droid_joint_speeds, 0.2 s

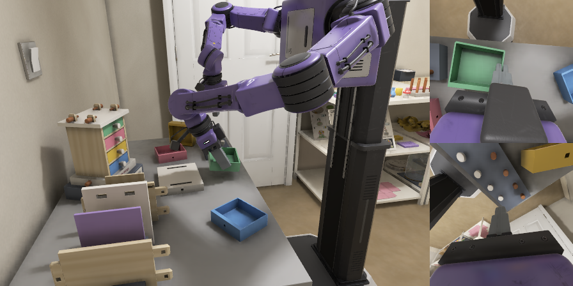R joints 106 45 55 125 63 89 -11, 365 -179 118, -8 -15 -98, 88 -48 0, 0. L joints 66 41 90 95 59 111 12, 390 151 56, -48 -4 -88, 7 99 -9, 2. Torso joints 790. Base. Camera 520 936 428, -12 -92 -36, -99 14 -3

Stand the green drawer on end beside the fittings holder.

[0.00, 0.00, 0.00, 0.01, 0.00, 0.00, 0.00, 1.00, -0.02, 0.22, 0.08, 0.40, -0.09, -0.38, -0.19, 1.00, 0.000, 0.000, 0.000, 0.00]
